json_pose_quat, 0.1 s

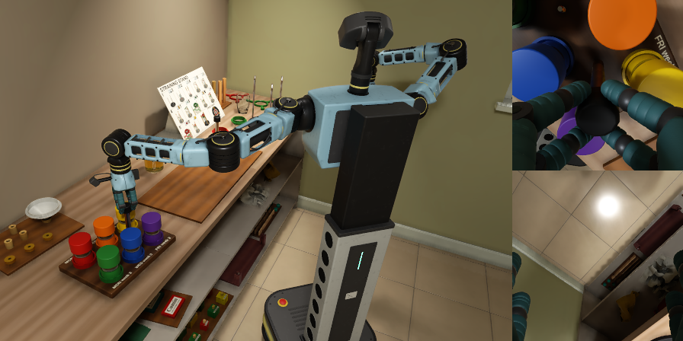R 394 -264 284, 0 0 -100, 0 100 0, 112, tips 19 -66 131, 19 66 131, -19 66 131, -19 -66 131. L 54 751 168, -1 0 -100, 98 21 -1, 6, tips 20 10 130, 19 -13 130, -19 -9 130, -19 9 129. Base. Camera -1014 711 927, 81 -29 -51, -30 -95 6
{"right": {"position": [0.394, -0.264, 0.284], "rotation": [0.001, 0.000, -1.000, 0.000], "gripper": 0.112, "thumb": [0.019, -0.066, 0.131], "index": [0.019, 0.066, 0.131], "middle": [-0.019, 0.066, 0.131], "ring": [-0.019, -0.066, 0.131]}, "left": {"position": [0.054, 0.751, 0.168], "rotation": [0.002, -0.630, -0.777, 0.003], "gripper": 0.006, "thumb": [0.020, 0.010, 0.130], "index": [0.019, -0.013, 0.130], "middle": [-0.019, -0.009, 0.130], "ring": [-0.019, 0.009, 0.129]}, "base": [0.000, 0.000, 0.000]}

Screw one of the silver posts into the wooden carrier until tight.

{"right": {"position": [0.394, -0.263, 0.284], "rotation": [0.000, 0.000, -1.000, 0.000]}, "left": {"position": [0.053, 0.752, 0.169], "rotation": [0.003, -0.848, -0.529, 0.003], "gripper": 0.000, "thumb": [0.019, -0.002, 0.124], "index": [0.019, 0.008, 0.120], "middle": [-0.019, 0.007, 0.122], "ring": [-0.019, -0.006, 0.121]}}
